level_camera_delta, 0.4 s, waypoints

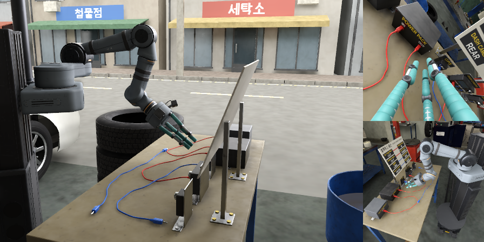R 37 377 1219, 75 61 -25, 58 -79 -19, 28. Base. Camera 461, 0 23 97, 100 -1 0

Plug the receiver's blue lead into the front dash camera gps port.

R446503361500501499500 B500500500
